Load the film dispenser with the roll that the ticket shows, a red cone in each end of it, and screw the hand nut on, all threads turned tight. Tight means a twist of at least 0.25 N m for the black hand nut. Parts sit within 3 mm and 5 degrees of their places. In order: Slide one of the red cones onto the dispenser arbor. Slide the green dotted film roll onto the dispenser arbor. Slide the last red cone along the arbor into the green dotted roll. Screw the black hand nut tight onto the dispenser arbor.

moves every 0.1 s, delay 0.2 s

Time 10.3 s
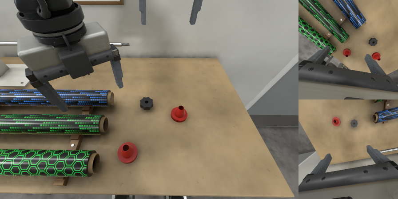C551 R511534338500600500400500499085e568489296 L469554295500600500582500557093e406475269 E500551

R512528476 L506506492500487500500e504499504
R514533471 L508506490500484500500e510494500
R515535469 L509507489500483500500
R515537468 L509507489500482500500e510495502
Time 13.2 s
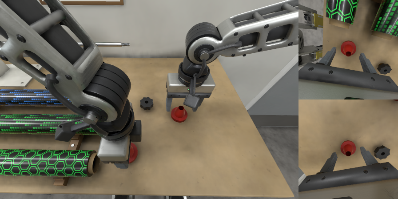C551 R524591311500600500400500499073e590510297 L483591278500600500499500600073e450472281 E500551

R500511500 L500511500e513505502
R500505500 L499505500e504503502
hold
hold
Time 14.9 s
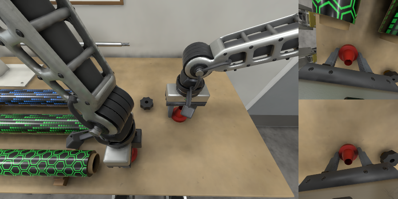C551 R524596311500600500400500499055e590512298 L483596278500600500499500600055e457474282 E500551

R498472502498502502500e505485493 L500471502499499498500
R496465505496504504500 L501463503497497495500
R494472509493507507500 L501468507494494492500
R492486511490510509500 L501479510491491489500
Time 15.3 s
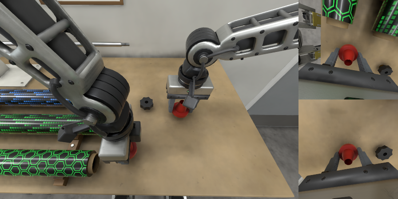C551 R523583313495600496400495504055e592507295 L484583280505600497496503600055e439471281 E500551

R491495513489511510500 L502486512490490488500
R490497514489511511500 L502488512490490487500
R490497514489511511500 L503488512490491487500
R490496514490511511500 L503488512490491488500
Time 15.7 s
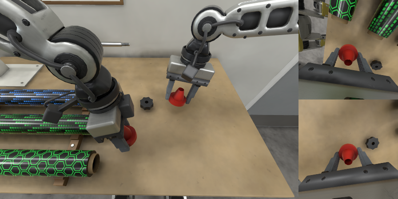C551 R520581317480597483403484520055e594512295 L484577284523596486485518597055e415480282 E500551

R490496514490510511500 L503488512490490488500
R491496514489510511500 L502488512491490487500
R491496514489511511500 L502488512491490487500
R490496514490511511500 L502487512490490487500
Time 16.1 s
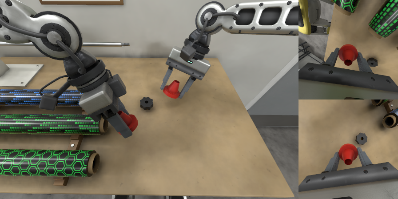C551 R515579324461588472412473539055e594518297 L485571289544587477476535590055e400491281 E500551

R490496515490511511500 L503487513490490487500
R490495515489511511500 L502487513491491488500
R491495515489511511500 L502487513491491488500
R491495515490511511500 L502486514490490487500
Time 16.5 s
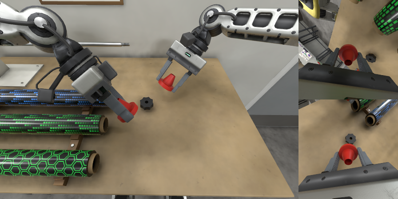C551 R510576331440573467427467560055e593525298 L486565296565571473472555579055e391502278 E500551

R491495516490511510500 L502486514490490487500
R491494516489511510500 L502486514491490487500
R491494516489510511500e494513503 L502486514491490487500
R491495516490511511500e495512502 L501486514491491487500e493513495
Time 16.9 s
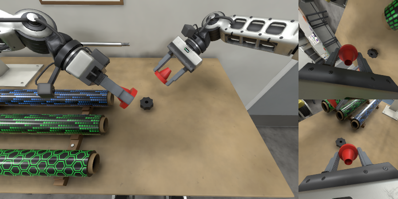C551 R507574337426559467441468574055e591531299 L487559301580555475473570567055e385510276 E500551

R491495517490511511500e496514500 L501486514490491487500
R492494516489511511500e495514501 L501486515490490487500
R492495517489511511500 L500486515490490487500
R492494517490511511500 L500486515491490487500
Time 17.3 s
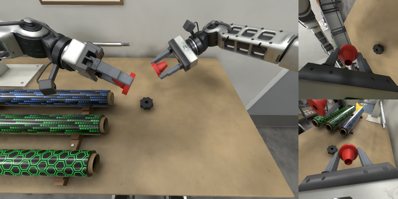C551 R503572344413540472460473587055e589537299 L487553308592534481480583552055e382517274 E500551

R492494517489511511500 L500486515491490488500
R492494518489511511500 L500486515490491488500
R493494518490511511500 L499487515491491488500
R493495517490510511500 L499488513492492489500
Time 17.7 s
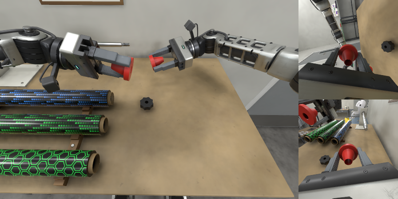C551 R499570352404521483479483596055e586544300 L487547314599514492490593537055e381523272 E500551

R494495516490510510500 L500491509494494492500
R495496515491509509500 L500495506496496495500
R496496512493507506500 L500497502
R497498507496504504500
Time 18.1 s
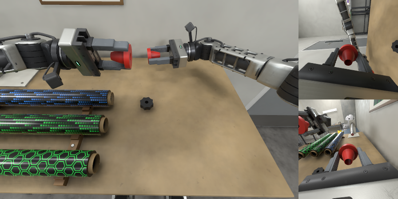C551 R496567360400503497496498600055e584550299 L487543319600501501499596527055e380527271 E500551

R499499503498502502500 L500500500
R500500501
hold
hold
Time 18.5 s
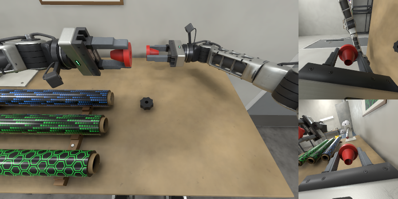C551 R496567361400500499499501600055e583551299 L487543319600501501499596527055e380527271 E500551

R495496500
R490491501
R483485501501501500500
R478482502
R478486501
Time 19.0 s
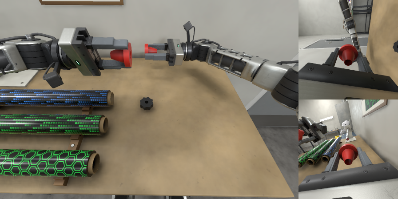C551 R493564362400500500500500600055e582550300 L487543319600501501499596527055e380527271 E500551

R480493501e490496504
R483498501e490497504
R485499500e490499504
R485500500e490500503
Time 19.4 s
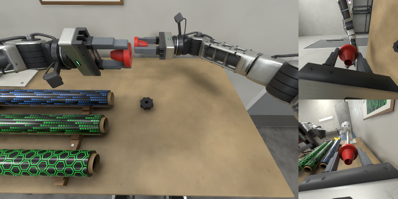C551 R483559362400500500500500600055e577548302 L487543319600501501499596527055e380527271 E500551

R485500500e489502503
R485500500e489501503
R485500501e489500502
R484500501e488500502
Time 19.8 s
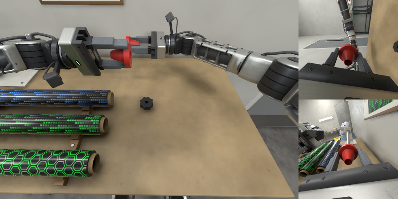C551 R477559362400500500500500600055e572548304 L487543319600501501499596527055e380527271 E500551

R482500500e486501503
R480500500e485499503
R480500500
R482500500
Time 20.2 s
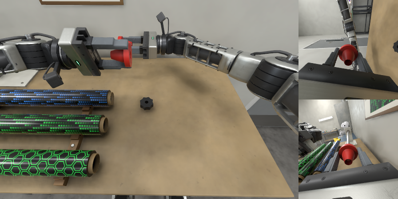C551 R469559362400500500500500600055e566548305 L487543319600501501499596527055e380527271 E500551

R486500500500501500521
R492501500
R498501500
hold
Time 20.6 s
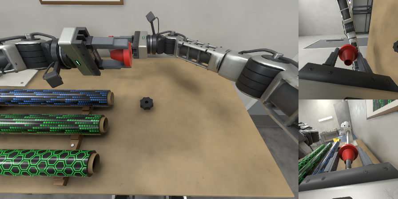C551 R462559362400500501501500600076e561548305 L487543319600501501499596527055e380527271 E500551

hold
hold
R506500500
R515500500
R527500500
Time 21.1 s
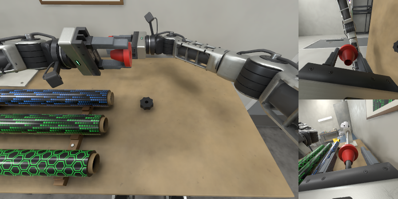C551 R463559362400500501501500600076e562548305 L487543319600501501499596527055e380527271 E500551

R536500499
R542500499
R543499499 L501500500
R543499499e528496492 L505500503
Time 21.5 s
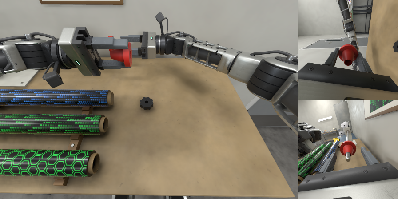C551 R475559362400500501501500600076e574548303 L487543319600501501499596527055e380527271 E500551

R543500499e526494492 L509499507500500499500
R543497494 L513500511
R539493486 L516500513
R525487471499499500500 L518499513
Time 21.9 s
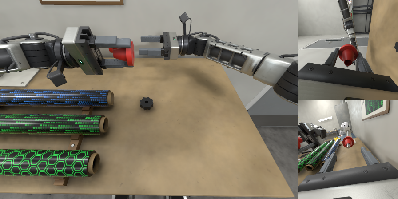C551 R495559362400500501501500600076e587546298 L490543321600500501500596527055e382527275 E500551

R512481459498499501500 L517499512500500500500
R505477454498499501500 L514499510
R502477453498499500500 L511499508
R498478455498499500500e525486478 L506500505
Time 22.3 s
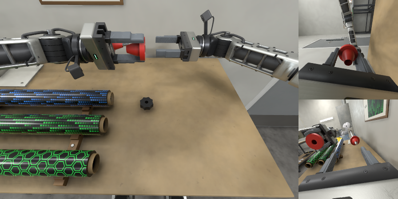C551 R505551345400499501501502600076e604543288 L498543327600500500500596527055e388528282 E500551

R495481460
R487488475499499500500
R480495490
R480499497 L499500501500501500500
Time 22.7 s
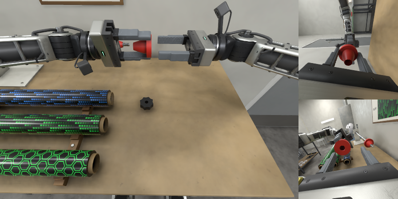C551 R503544330400500501501504600076e611539281 L499543328600500500500596527055e389528284 E500551

R485500499 L500500500
R492500500
hold
hold
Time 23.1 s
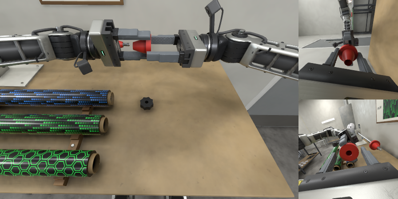C551 R496543328400500500500504600076e608540285 L499543328600500500500596527055e389528284 E500551

R500500500500500500473
hold
hold
hold
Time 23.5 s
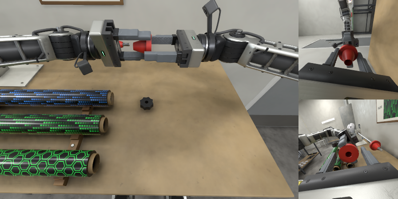C551 R496543328400500500500505600054e608540285 L499543328600500499500596527055e389528284 E500551

hold
R500500499500500500492
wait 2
L499500501500499500529
hold
L500500500
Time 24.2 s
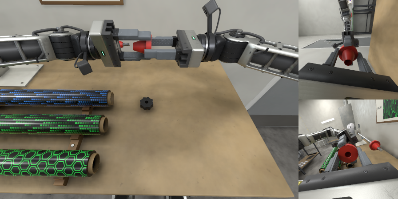C551 R496543328400500500500505600054e608540285 L499543328600500499500596527058e389528284 E500551

hold
R501500501 L500500500
R506500501 L494500500
R513500500 L485500500
R525499499 L472501499501501500500
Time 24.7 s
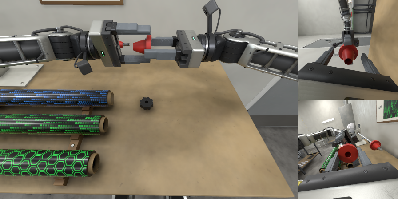C551 R496543328400500500500505600054e609539284 L499543328600500500500596527084e389528283 E500551

R536499497 L461501498503502502500e484493480
R544499493 L456503494506504505500e483488477
R547499490 L456506489510506508500
R548498486501500500500e520491466 L460508487512508510500
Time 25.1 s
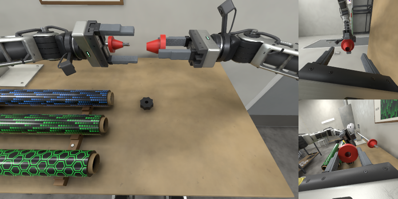C551 R511543327400500501501504600054e616538275 L483543327600504497498595532084e382525275 E500551

R547497483e519489463 L463508486513509510500
R547497483e516490463 L465508486513508511500
R547498483501499500500 L465508487513508511500
R547497483 L465508487513509511500
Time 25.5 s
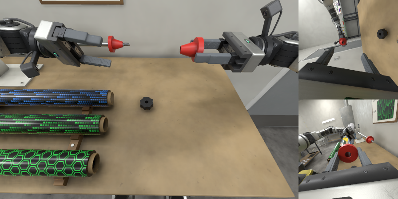C551 R530542321400500501501504600054e625534259 L468546322598518489490587548084e377522266 E500551

R547497483501500501500 L465509487513509510500
R547497482 L465508487513508510500
R547498482501500500500 L465508487513508511500
R547498483 L465508487512508511500
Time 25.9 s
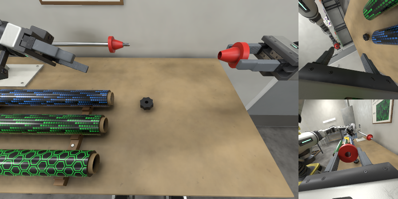C551 R551541314400499501501502600054e629530244 L452550316592536482483574565084e374522258 E500551

R546497483501499500500 L465508488512508510500
R543497484 L464508488513509510500
R538498486501500500500 L464508488513509511500
R527499491 L464507488513508511500
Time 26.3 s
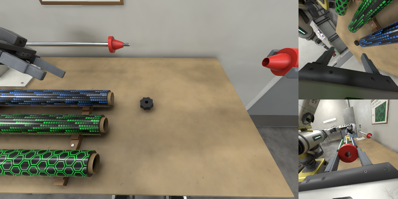C551 R574540305400500501501501600054e629527234 L434554309581556481482554582084e371524250 E500551

R516500495 L464507488513508510500
R507500497 L464508489512508510500
R502500499 L464508489512508511500
L464507489513508511500
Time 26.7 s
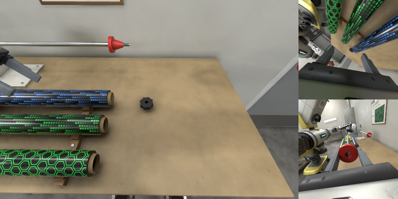C551 R582539302400500501501500600054e629526231 L418557304568571484485534593084e370526242 E500551

L464507489513508510500
L464507489512508510500
L466509490512508511500e501510481
L473516491511507510500e502513481
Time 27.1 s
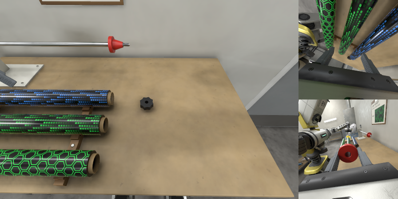C551 R582539302400500501501500600054e629526231 L404560300556582491492516598084e369529233 E500551

L483521493509506507500
L494519497505503504500
L502515499
L504508500
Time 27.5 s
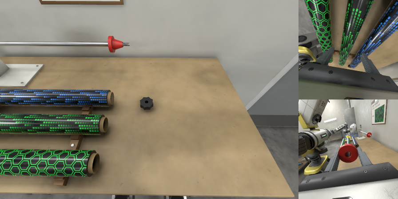C551 R582539302400500501501500600054e629526231 L394568296544590500501500600084e370533226 E500551

L502503500
hold
hold
L503505499
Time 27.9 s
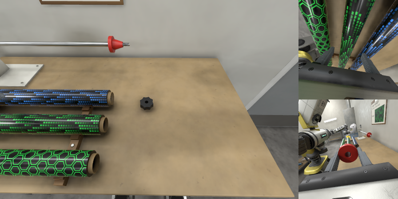C551 R582539302400500501501500600054e629526231 L395570296544590500501500600084e370533225 E500551

L506512499
L511523498
L515531497500501500500
L514530498
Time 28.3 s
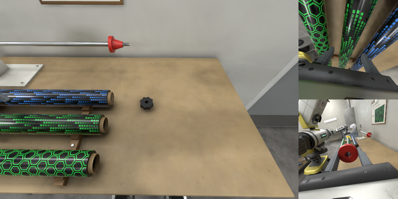C551 R582539302400500501501500600054e629526231 L398576296544590500501500600084e370534224 E500551

L512526499
L510520500
L507514500
L503507500
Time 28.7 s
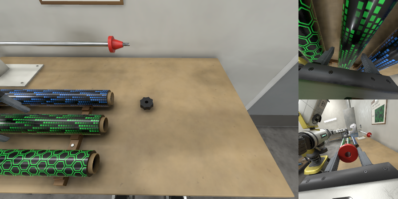C551 R582539302400500501501500600054e629526231 L404588295544590499501500600084e370533224 E500551

hold
L500500500
L500500500500500500466
hold
hold
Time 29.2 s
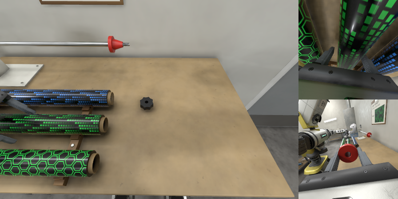C551 R582539302400500501501500600054e629526231 L404589295544590499501500600079e370533224 E500551

hold
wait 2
L500495500500500500490
L500489500
L501478500e501505499
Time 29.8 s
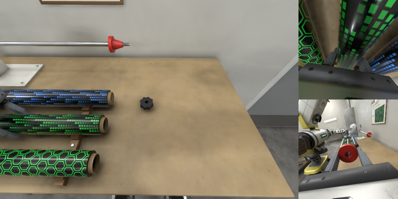C551 R582539302400500501501500600054e629526231 L404589295544590499501500600058e370533224 E500551

L501469501
R501500500 L501459502501500500500
L504456503501500500500
L517462510504500500500
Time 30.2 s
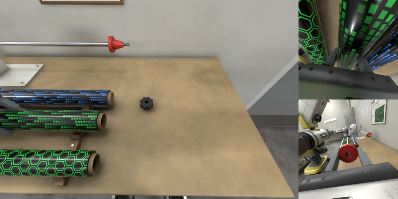C551 R582539302400500501501500600054e629526231 L404580295544590500501500600058e370534224 E500551

L530472519507500500500
L539484525509500500500
L544492527511500499500
L545496528512501499500
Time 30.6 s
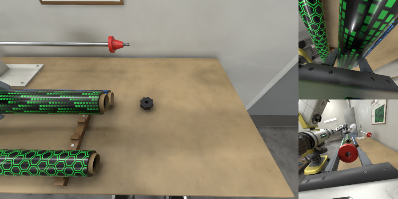C551 R582539302400500501501500600054e629526231 L414565301543590507500492600058e369530231 E500551

L546496528511501499500
L546495527511500500500
L547495525511500500500
L548495523511501499500e510482536
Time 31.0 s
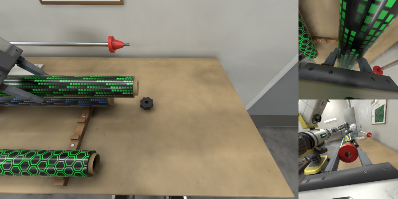C551 R582539302400500501501500600054e629526231 L434564313543588521500477597058e370524244 E500551

L549496521510501499500e514479538
L549496519510500499500e519480540
L550496517510500499500
L550496514509501499500
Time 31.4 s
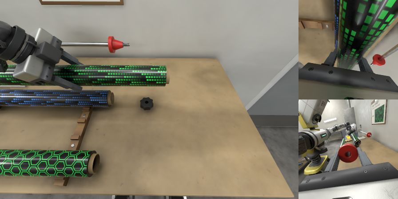C551 R582539302400500501501500600054e629526231 L455563323543584534500462593058e376516261 E500551

L551497512508501500500
L552497511508500500500
L553496509508501499500e539488538
L552496507508501499500e542490535
